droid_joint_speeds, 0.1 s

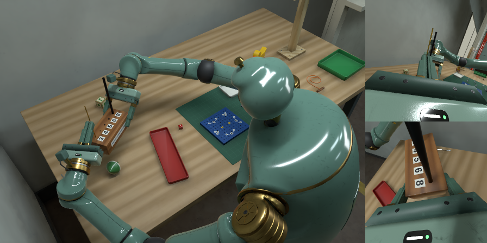R joints 92 25 -57 68 -99 89 -78, 662 -53 132, 3 79 -61, 100 -4 -1, 80. L joints 66 17 -20 74 -77 69 -87, 677 67 225, 20 -94 27, -98 -21 1, 2. Torso joints 170. Base. Camera 169 616 967, 23 -64 -73, -95 -32 -2

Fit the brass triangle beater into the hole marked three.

[0.00, 0.00, 0.00, 0.00, 0.00, 0.00, 0.00, 0.36, -0.02, -0.02, -0.01, -0.07, 0.02, 0.03, -0.10, 1.00, 0.000, 0.000, 0.000, 0.00]
